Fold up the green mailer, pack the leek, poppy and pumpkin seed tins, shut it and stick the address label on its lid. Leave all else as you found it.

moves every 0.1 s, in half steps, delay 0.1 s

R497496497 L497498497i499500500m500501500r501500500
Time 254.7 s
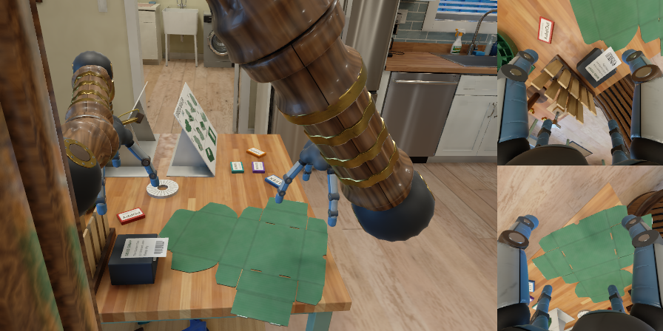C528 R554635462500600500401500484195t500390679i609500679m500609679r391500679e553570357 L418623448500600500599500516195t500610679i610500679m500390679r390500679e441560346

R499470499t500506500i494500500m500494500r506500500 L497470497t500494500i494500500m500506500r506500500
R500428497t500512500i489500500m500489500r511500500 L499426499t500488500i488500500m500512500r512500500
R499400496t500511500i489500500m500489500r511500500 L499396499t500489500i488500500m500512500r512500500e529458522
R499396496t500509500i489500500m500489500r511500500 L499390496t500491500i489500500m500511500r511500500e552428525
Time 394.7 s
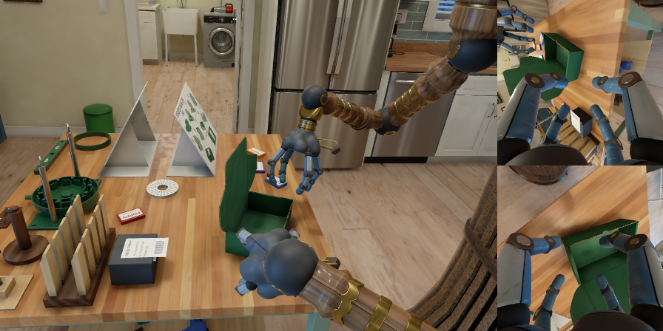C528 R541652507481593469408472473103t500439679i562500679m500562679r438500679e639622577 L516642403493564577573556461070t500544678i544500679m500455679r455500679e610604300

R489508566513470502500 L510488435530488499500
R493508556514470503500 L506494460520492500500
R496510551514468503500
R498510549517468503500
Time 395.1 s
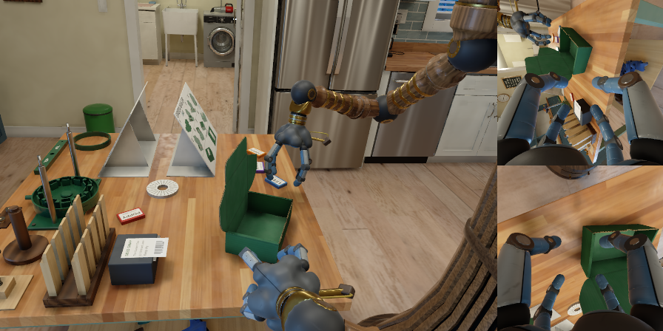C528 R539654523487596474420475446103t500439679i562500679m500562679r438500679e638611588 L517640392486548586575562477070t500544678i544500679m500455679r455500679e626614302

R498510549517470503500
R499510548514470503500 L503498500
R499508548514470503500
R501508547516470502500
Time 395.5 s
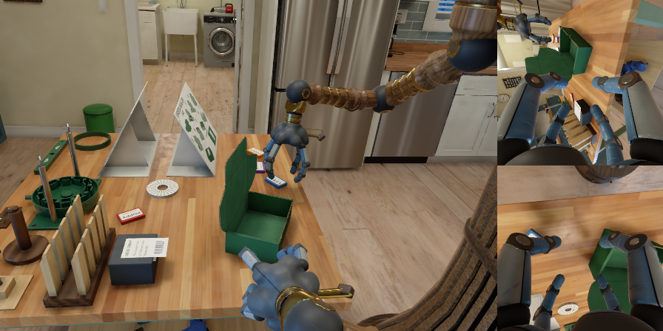C528 R538656532490598481433479428103t500439679i562500679m500562679r438500679e637605592 L517640392487549586575562477070t500544678i544500679m500455679r455500679e626614302

R499508548516468502500
R498508547514468503500
R498510547514470503500
R499510548515470504500
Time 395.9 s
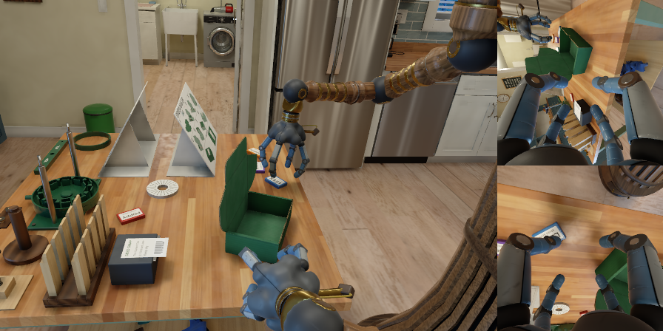C528 R538659543492599490453487413103t500439679i562500679m500562679r438500679e636597597 L517640392487549586575562476070t500544678i544500679m500455679r455500679e626614302

R499508548515468504500e495462521
R501508547516468502500
R499508548516470502500
R499508548514470503500
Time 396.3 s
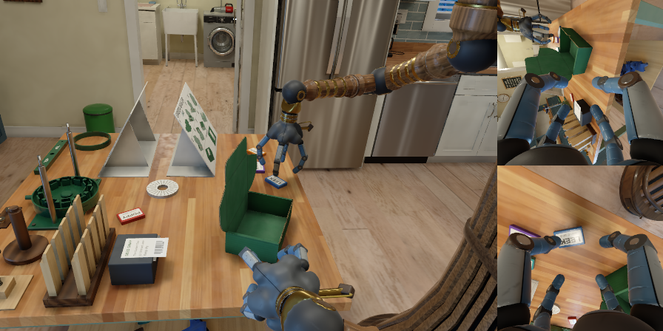C528 R537661554491600499476497403103t500439679i562500679m500562679r438500679e636590602 L517640392487549586575562476070t500544678i544500679m500455679r455500679e626614302

R501508544514472503500
R501504527508482503500
hold
hold
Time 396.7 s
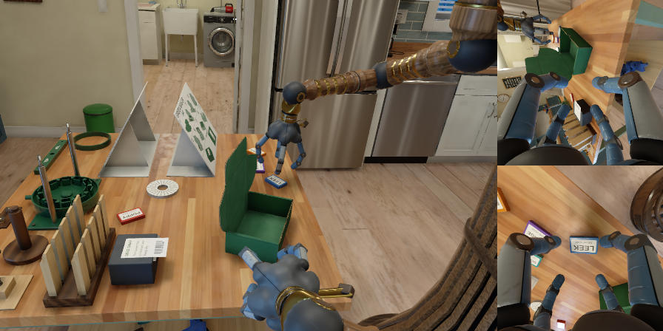C528 R537663562489599505493504400103t500439679i562500679m500562679r438500679e638584604 L517640392487549586575562476070t500544678i544500679m500455679r455500679e626614302

hold
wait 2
R503496500
hold
hold
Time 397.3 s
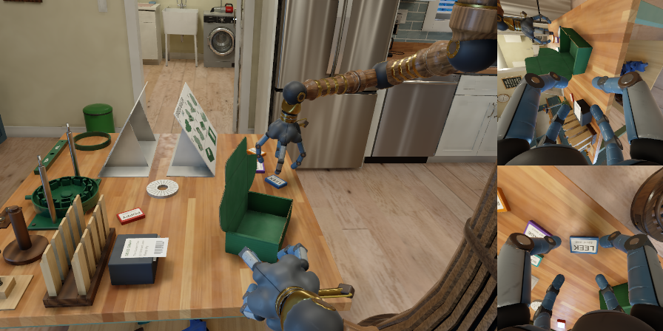C528 R537662562489599505493504400103t500439679i562500679m500562679r438500679e638584604 L517640392487549586575562476070t500544678i544500679m500455679r455500679e626614302

R503498497
hold
R501504499500500497500
R501534501496502490500
R500564503493504484500
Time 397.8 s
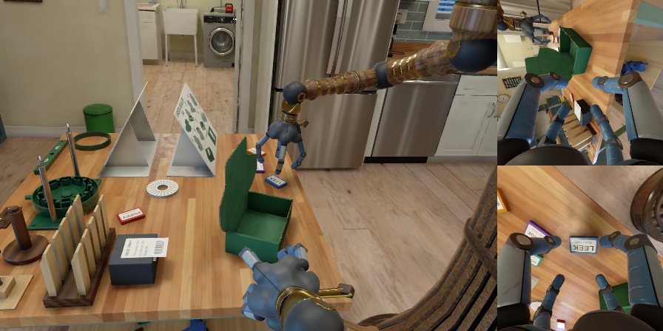C528 R537664561491599505493504400103t500439679i562500679m500562679r438500679e636585604 L517640392487549586575562476070t500544678i544500679m500455679r455500679e626614302

R500570503493504487500
R501560499494504491500
R503550500499502496500
R504540499
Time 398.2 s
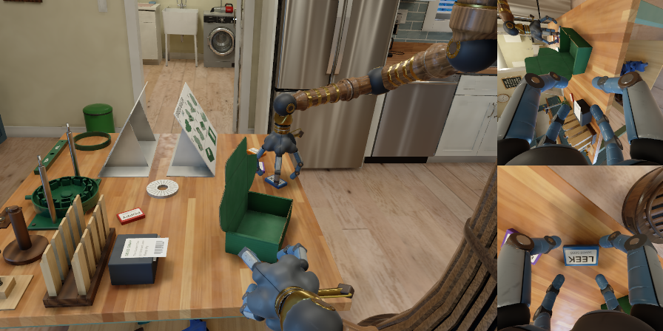C528 R537677562500600500490500401103t500439679i562500679m500562679r438500679e633590601 L517640392487549586575562476070t500544678i544500679m500455679r455500679e626614302

R503522500
hold
hold
hold
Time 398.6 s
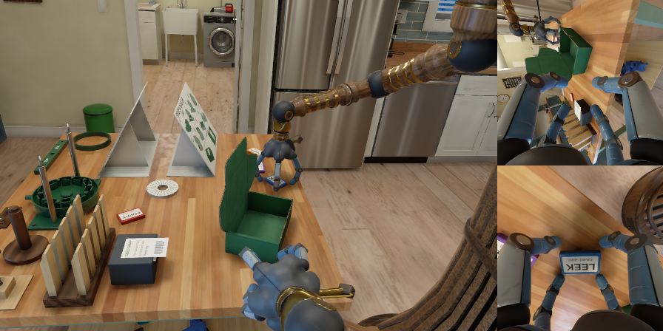C528 R537682562500600500490500401103t500439679i562500679m500562679r438500679e633592599 L517640392487549586575562476070t500544678i544500679m500455679r455500679e626614302

Rt500503500i497500500m500498500r502501500
Rt500509500i492500500m500492500r508500500
Rt500512500i488500500m500488500r512500500
Rt500513500i488500500m500488500r512500500
Rt500513500i488500500m500488500r511500500
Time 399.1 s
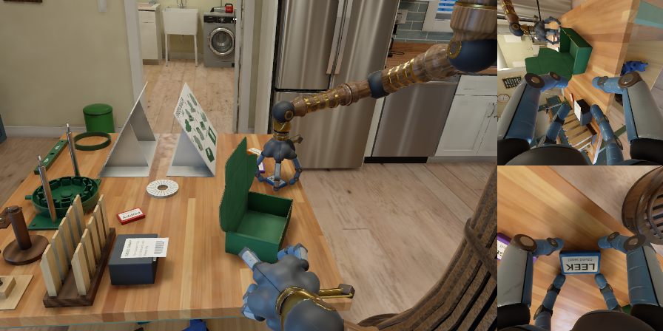C528 R537682562500600500490500401090t500446679i557500679m500556679r443500679e633592599 L517640392487549586575562476070t500544678i544500679m500455679r455500679e626614302

Rt500513500i488500500m500489500r511500500
Rt500500499i488500500m500497500r499500500
Rt500505497i496500498m500495498r505499498
Rt500510495i490501495m500486495r514498495
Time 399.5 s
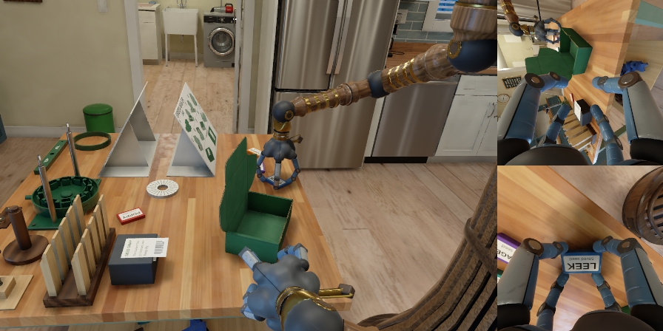C528 R537682562500600501490501401074t500455680i547499680m500549679r450502680e632592599 L517640392487549586575562476070t500544678i544500679m500455679r455500679e626614302

Rt500517494i483502493m501479492r524498492
Ri481502493m501478492r524498492
Ri483505494m504482494r522495493
Ri485508495m507485495r520492494
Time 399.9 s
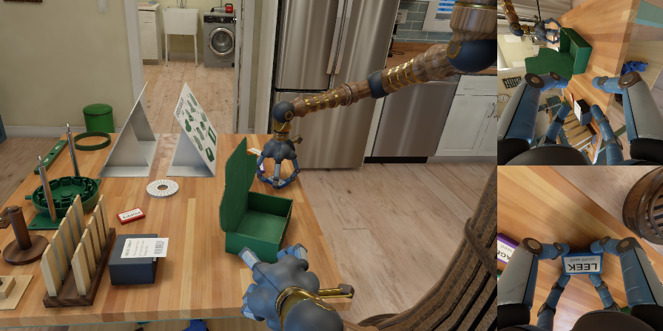C528 R537682562500600501490501401064t500459678i542495677m495542676r453505677e633593599 L517640392487549586575562476070t500544678i544500679m500455679r455500679e626614302

Ri487510495r520489493
Ri487511495m509486495r520488493
R503494497
R503458497501500504500i487512495m510486495r520487493e503478511
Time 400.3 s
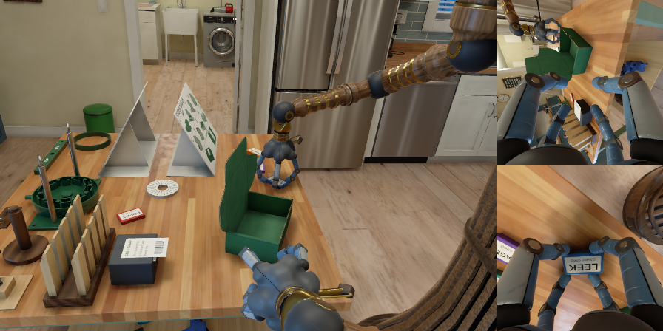C528 R537682562500600501490501401063t500459678i542496677m495542676r453505677e633593599 L517640392487549586575562476070t500544678i544500679m500455679r455500679e626614302

R503416497505500511500r520486493
R504394496507502516500i487513495m511486495r520485493
R504396490505506514500
R505416473503516511500t499513495i487514495m512486495r520484492
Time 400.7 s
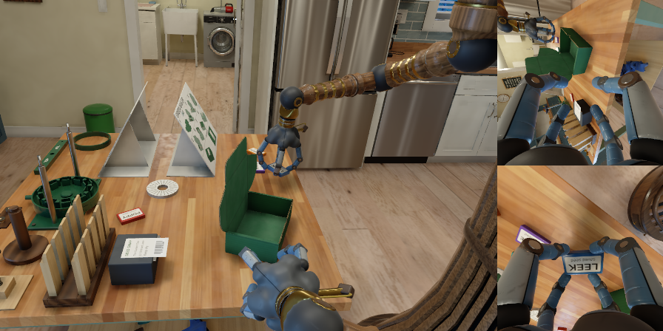C528 R537662561490599505488504401064t500459678i542496677m495542677r453505678e638585604 L517640392487549586575562476070t500544678i544500679m500455679r455500679e626614302

R504440455497526508500
R502466445493532507500t499513495i487516495m513486495
R505486442490534504500
R505494442491534503500
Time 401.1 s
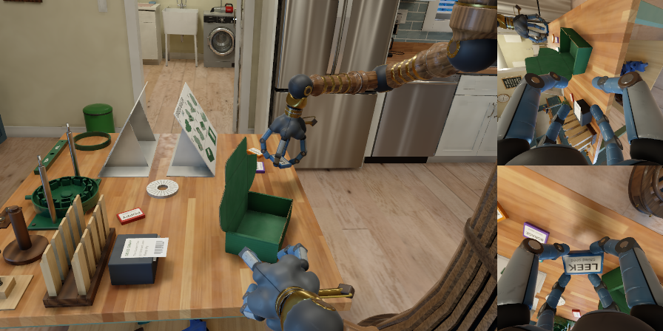C528 R538654550485599504465499406064t500459678i542497677m495543677r453505678e637590601 L517640392487549586575562476070t500544678i544500679m500455679r455500679e626614302

R505498442491534503500t499513495m515485494
R502498436490534504500
R500498431489532503500e471538470
R491498419491532503500
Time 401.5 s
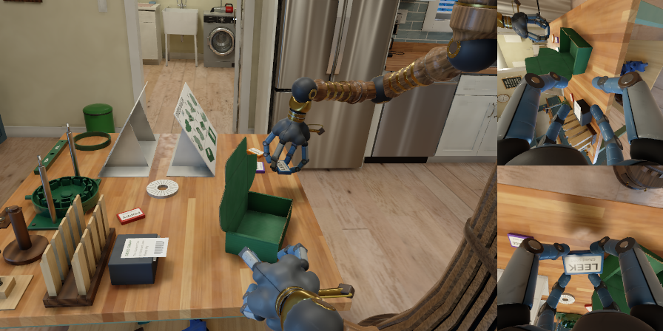C528 R538653538484599501445492417064t500459678i542497677m495543677r453505678e635597597 L517640392487549586575562476070t500544678i544500679m500455679r455500679e626614302

R483498411491532503500t499512495m516485494
R478498402491526503500t499512495
R472500402494522503500t499513495
R469500402494520503500t499512495i486515494
